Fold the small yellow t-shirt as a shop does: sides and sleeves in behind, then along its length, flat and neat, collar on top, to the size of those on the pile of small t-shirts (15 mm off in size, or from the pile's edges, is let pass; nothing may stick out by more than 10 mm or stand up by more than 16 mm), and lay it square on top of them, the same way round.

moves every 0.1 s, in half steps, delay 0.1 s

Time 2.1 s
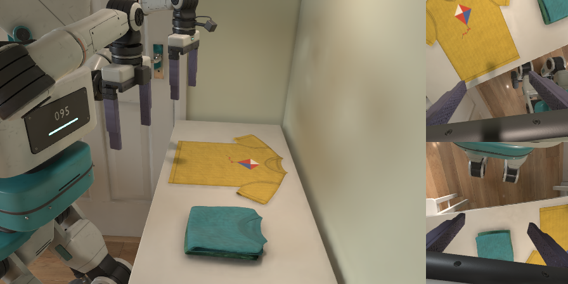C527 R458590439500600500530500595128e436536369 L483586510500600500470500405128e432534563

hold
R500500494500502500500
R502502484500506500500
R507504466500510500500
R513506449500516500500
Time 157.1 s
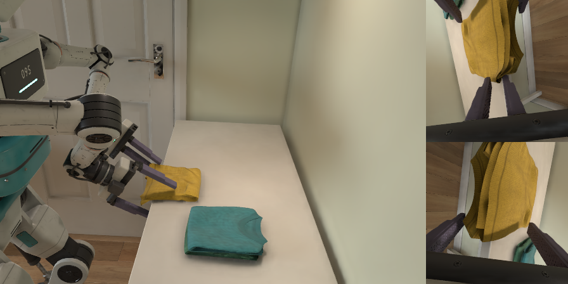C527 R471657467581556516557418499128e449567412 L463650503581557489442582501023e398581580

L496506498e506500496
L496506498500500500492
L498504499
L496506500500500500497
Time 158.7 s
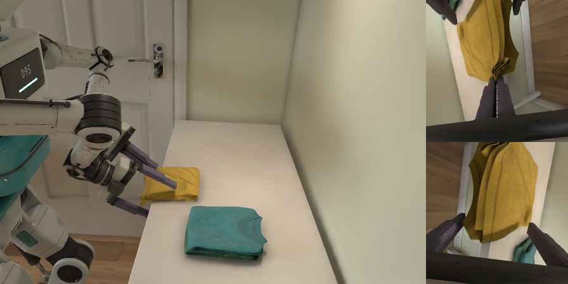C527 R471657467581556516557418499128e449567412 L461652503581557489443582501004e399582579

L502500496
hold
L499500497
hold
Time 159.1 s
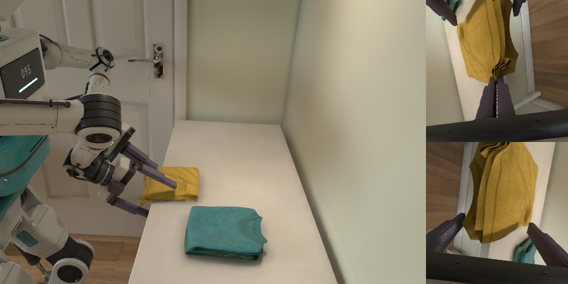C527 R471657467581556516557418499128e449567412 L461652502581557489443582501004e399583578

hold
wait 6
L500498500
L500496500
L502492501
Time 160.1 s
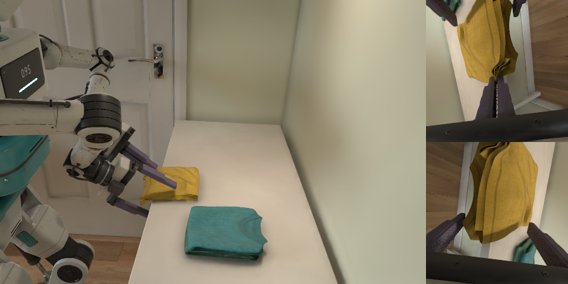C527 R471657467581556516557418499128e449567412 L461652502581557489442582501004e400583578

L503492499
L503492499
L500492500
L500492500
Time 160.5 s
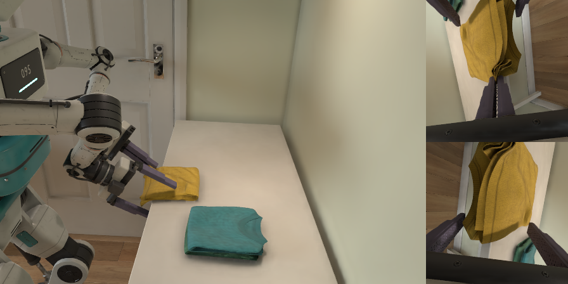C527 R471657467581556516557418499128e449567412 L461650502581557489442582501004e399582579

L501492498
L502492496
L502492496
L500496494
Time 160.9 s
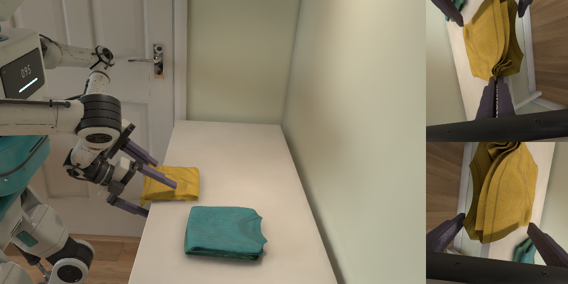C527 R471657467581556516557418499128e449567412 L461648502581557489443582501004e399582579

L501498492
L500500494
L500502496
hold
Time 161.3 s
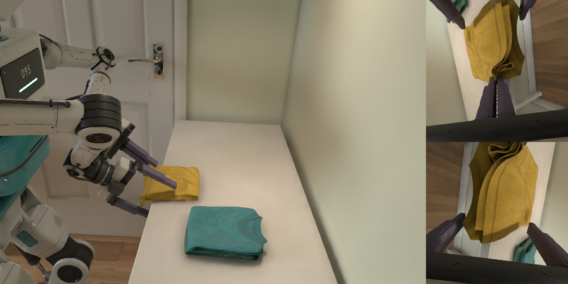C527 R471657467581556516557418499128e449567412 L461648500581557489442582501004e401582578

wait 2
L501500498
L502502496
L502502494
L502502494500500500510
